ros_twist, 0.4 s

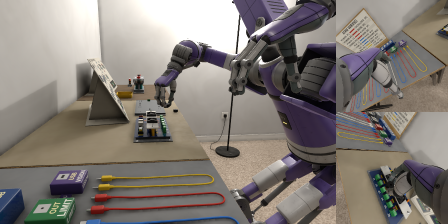R 477 -124 117, 0 0 -100, 79 62 0, 18, tips 15 29 124, 24 63 125, 6 62 125, -10 43 56. L 348 367 259, 0 0 -100, -100 0 0, 96, tips 15 12 123, 21 -106 124, 4 -106 125, -13 -107 122. Base. Camera 569 740 317, -11 -96 -26, -99 11 1

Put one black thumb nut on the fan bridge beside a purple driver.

right_twist: {linear: {x: 0.069, y: 0.111, z: -0.012}, angular: {x: 0.01, y: 0.00, z: -0.62}}
right_gripper: {position: 0.003}
right_thumb: {thumb_x: 0.000, thumb_y: 0.000, thumb_z: 0.000}
right_index: {index_x: 0.000, index_y: 0.000, index_z: 0.000}
right_middle: {middle_x: 0.000, middle_y: 0.000, middle_z: 0.000}
right_ring: {ring_x: 0.000, ring_y: 0.000, ring_z: 0.000}
left_twist: {linear: {x: 0.000, y: 0.000, z: 0.000}, angular: {x: 0.00, y: 0.00, z: 0.00}}
left_gripper: {position: 0.096}
left_thumb: {thumb_x: 0.000, thumb_y: 0.000, thumb_z: 0.000}
left_index: {index_x: 0.000, index_y: 0.000, index_z: 0.000}
left_middle: {middle_x: 0.000, middle_y: 0.000, middle_z: 0.000}
left_ring: {ring_x: 0.000, ring_y: 0.000, ring_z: 0.000}
cmd_vel: {linear: {x: 0.001, y: -0.001}, angular: {z: 0.000}}
